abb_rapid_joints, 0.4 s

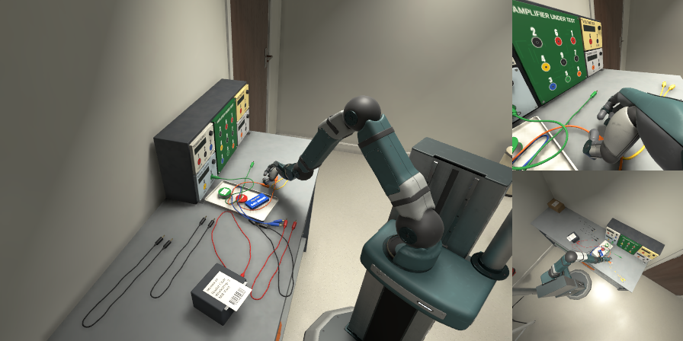R joints 95 39 114 -29 59, 42 -627 44, 47 -53 -71, -74 -67 0, 12, tips 18 28 106, 17 66 108, 7 43 74. Torso joints 620. Base. Camera 789 153 857, -55 -60 -58, -74 67 0
MoveAbsJ [95.0,39.4,114.1,-29.0,58.9], vmax, fine, tool0;
g_MoveTo 12.1;
Set_thumb [17.5,27.6,106.2];
Set_index [17.3,66.0,107.7];
Set_middle [6.6,43.3,73.7];
Set_torso [619.9];
Set_base [0.0,0.0,0.0];

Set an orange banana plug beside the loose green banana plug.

MoveAbsJ [95.1,41.6,113.9,-30.8,58.5], vmax, fine, tool0;
Set_thumb [17.5,27.7,106.2];
Set_index [17.2,66.4,107.3];
Set_middle [6.6,43.6,73.1];
